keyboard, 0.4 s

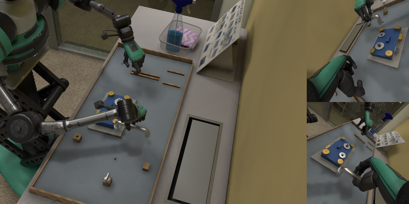R -10 964 792, 0 100 -1, 26 1 97, 13, tips 15 33 124, 24 61 125, 6 61 125, -10 41 57, -21 40 52. L -20 977 1122, -1 100 0, -63 -1 78, 24, tips 16 -20 107, 17 -74 107, 6 -44 74, -10 -40 66, -22 -39 59. Base. Camera 1838, 6 72 69, 100 -8 0

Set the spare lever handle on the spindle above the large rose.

R> a1 r21 w93 x13 ring -1 1 0 little 0 1 -1
